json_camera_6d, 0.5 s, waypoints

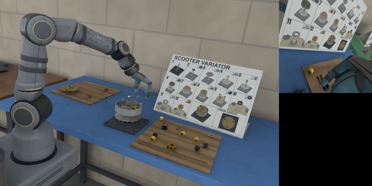R 12 16 1008, -8 94 32, 100 7 4, 12, tips 13 22 105, 13 56 106, 6 37 60. Base. Camera 456, 9 -94 -32
{"arm": {"position": [0.012, 0.016, 1.008], "rotation": [-0.017, -0.326, 0.945, 0.996, 0.074, 0.043], "gripper": 0.012, "thumb": [0.013, 0.022, 0.105], "index": [0.013, 0.056, 0.106], "middle": [0.006, 0.037, 0.060]}, "base": [0.000, 0.000, 0.000]}

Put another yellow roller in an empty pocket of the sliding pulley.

{"arm": {"position": [0.101, 0.069, 1.042], "rotation": [0.056, -0.321, 0.945, 0.994, 0.109, -0.021], "gripper": 0.012, "thumb": [0.013, 0.022, 0.105], "index": [0.013, 0.055, 0.105], "middle": [0.006, 0.037, 0.061]}, "base": [0.000, 0.000, 0.000]}
